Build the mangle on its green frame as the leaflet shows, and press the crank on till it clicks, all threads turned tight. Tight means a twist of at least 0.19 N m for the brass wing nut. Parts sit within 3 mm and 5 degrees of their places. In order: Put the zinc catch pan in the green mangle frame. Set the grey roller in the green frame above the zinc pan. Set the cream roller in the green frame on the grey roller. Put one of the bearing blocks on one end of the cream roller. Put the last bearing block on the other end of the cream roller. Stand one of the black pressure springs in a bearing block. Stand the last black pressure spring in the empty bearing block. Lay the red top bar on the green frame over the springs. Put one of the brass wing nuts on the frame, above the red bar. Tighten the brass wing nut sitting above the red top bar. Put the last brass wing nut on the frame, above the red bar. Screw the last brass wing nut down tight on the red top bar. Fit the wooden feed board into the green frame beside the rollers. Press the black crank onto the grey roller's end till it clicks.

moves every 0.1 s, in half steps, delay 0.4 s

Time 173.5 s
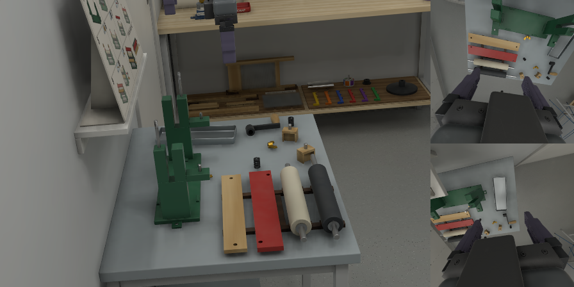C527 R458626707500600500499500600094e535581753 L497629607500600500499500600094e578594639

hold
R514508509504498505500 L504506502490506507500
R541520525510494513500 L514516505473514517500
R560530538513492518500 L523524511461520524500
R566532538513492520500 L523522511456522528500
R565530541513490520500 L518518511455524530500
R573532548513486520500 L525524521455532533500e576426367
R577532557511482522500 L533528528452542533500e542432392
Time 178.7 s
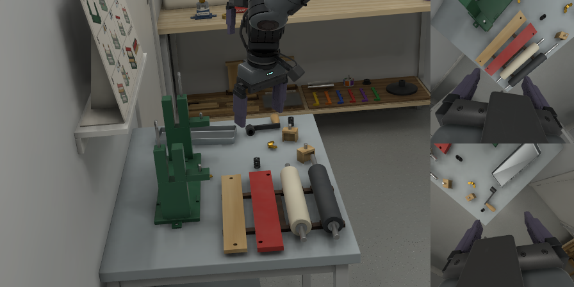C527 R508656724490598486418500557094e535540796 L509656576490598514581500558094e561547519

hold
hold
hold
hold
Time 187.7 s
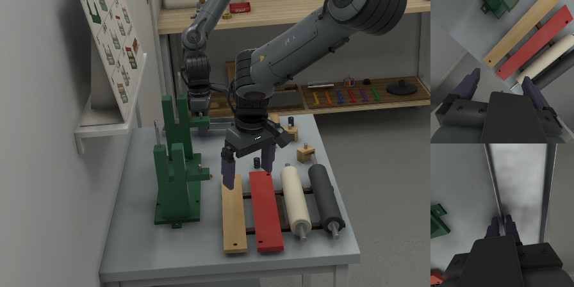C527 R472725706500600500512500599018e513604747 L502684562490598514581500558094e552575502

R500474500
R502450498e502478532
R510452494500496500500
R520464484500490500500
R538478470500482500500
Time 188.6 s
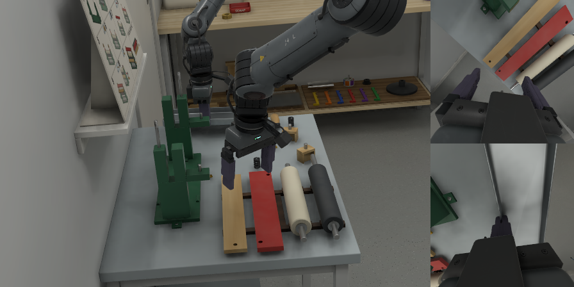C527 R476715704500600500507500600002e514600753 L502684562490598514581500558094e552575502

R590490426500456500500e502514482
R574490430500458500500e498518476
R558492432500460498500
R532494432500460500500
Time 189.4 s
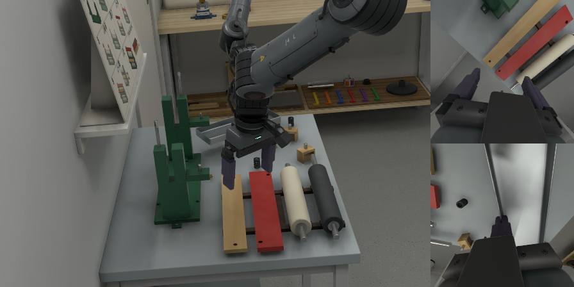C527 R507711677500600500452500588002e517605748 L502684562490598514581500558094e552575502

R434494412500448500500e436514406
R430494404500444500500e436508398
R432494406500444500500e438498396
R438494422500448502500
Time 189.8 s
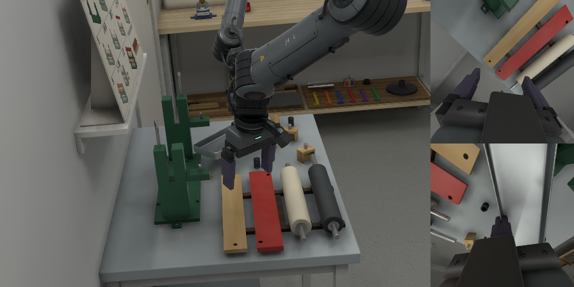C527 R504710660500600500425500566002e511610736 L502684562490598514581500558094e552575502

R442496444500456502500
R442498468500466500500
R438498486500474500500
R440508498500480500500
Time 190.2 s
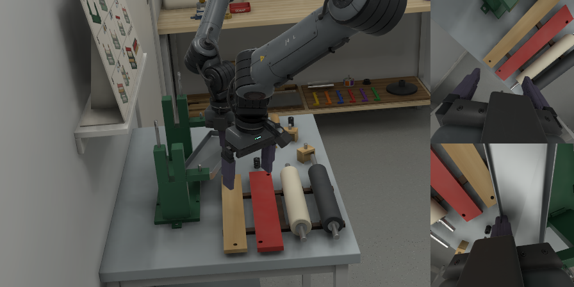C527 R491709642501600500406501533002e497612714 L502684562490598514581500558094e552575502

R450520504500486502500
R462534504
R474540500
R486528500
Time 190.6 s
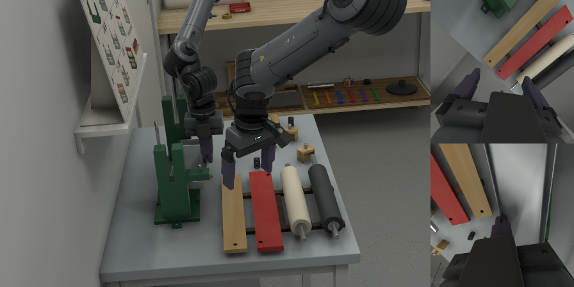C527 R476709633501600500400501504002e488608702 L502684562490598514581500558094e552575502

hold
hold
hold
hold
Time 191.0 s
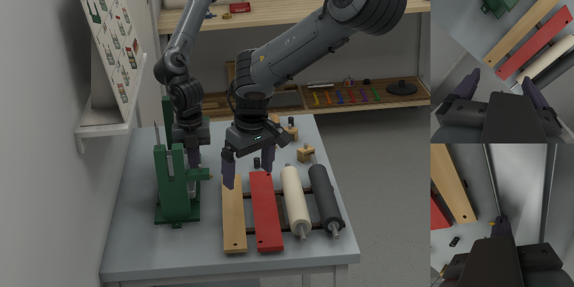C527 R468717633500600500400500499002e486606696 L502684562490598514581500558094e552575502

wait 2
R500502498498500500500
R500506498494500500500
R500510500492500500500
R500508502494500500500
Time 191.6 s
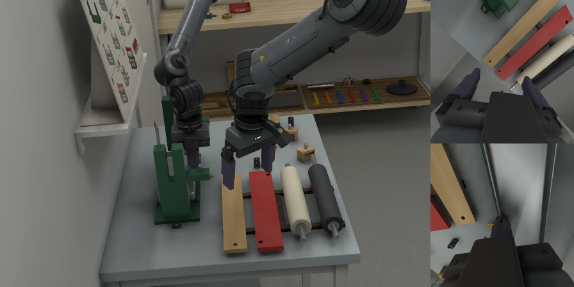C527 R468717634500600500400500499002e486606695 L502684562490598514581500558094e552575502

R500504506
R500500508
R500500510
R498504506502500500500
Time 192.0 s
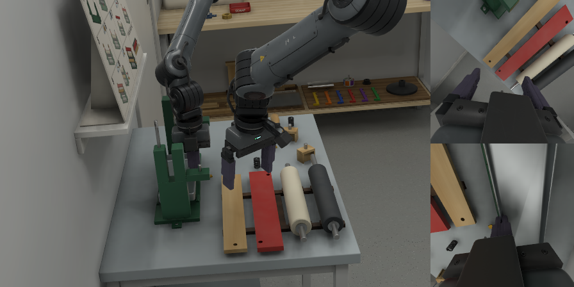C527 R468719634500600496400500499002e487607697 L502684562490598514581500558094e552575502

R498508502506500500500
R500510498508500500500
R500508498
R500504498502500502500
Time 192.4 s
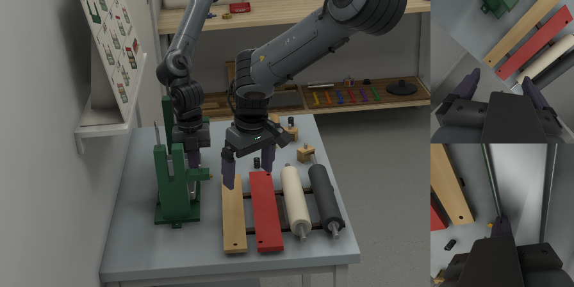C527 R468719635500600496400500499002e487607699 L502684562490598514581500558094e552575502

hold
R500500498
hold
hold
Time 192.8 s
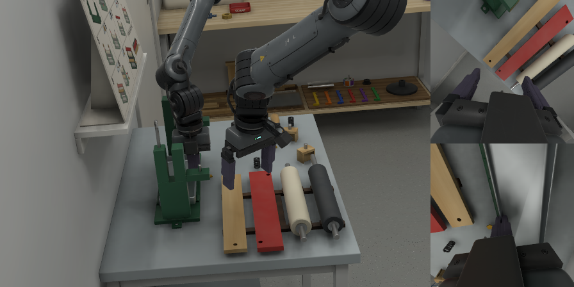C527 R468721635500600500400500499002e487607694 L502684562490598514581500558094e552575502

hold
R500500500500500500520
hold
hold
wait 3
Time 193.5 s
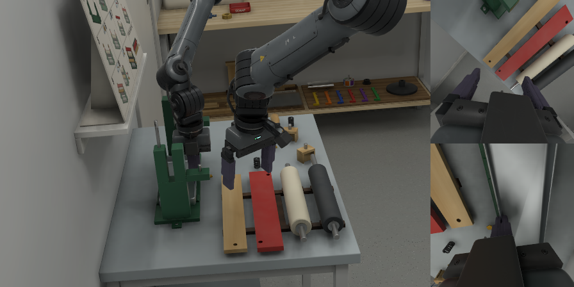C527 R468721635500600500400500499002e488607693 L502684562490598514581500558094e552575502

hold
hold
hold
hold
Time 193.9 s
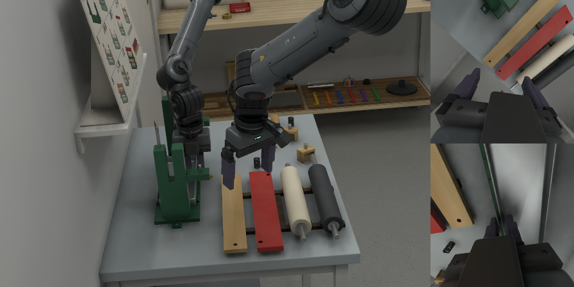C527 R468721634500600500400500499022e488607693 L502684562490598514581500558094e552575502

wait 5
R502478502 L528512510498510500465
R504456506 L558524522494522498500
R514456518e488492544 L582534534492530496500
R528466528 L594540536490534496500
R550470546498500498500 L600544536490536498500
R566470566496500498500 L602542538490538498500
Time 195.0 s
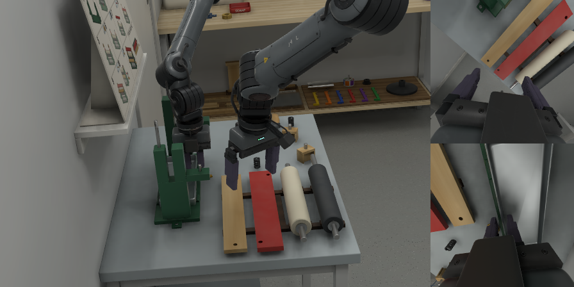C527 R468718635500600500400500499022e487607695 L506686563491599513585501553094e553575503

R574470578496500500500 L600542540490538496500
R572470578496500500500 L594540536490536496500
R556474574494500498500 L578534528490530498500
R538478572494500500500e518470588 L558524522492524500500
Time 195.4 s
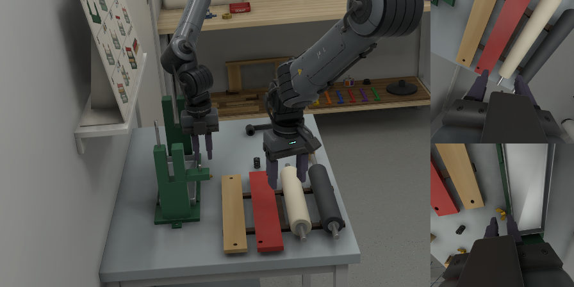C527 R476710643500600499400500499022e487606708 L527694571496600508596501529059e560579507

R524478584494500500500 L530512512496514500500
R516476598492500500500 L508504502
R518476608490500498500
R522474614490500498500
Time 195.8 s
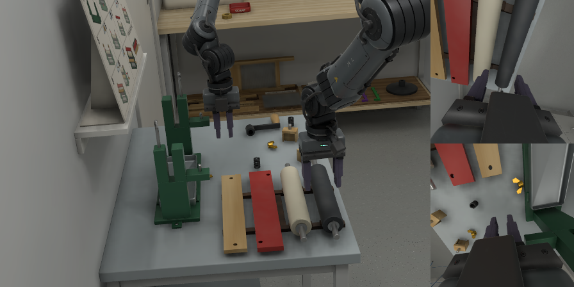C527 R490704660500600495400500499022e493604731 L546703579500600501600500505059e567586514

R522474614492500500500
R520474610492500500500
R518478594492500500500e546428562
R514484572494500500500
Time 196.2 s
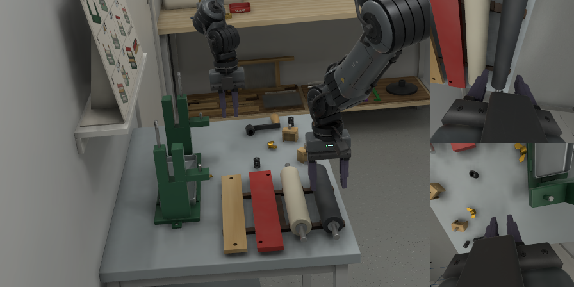C527 R494698682500599489400500499022e499592754 L548704580500600500600500501059e568588516

R506490538
hold
hold
hold
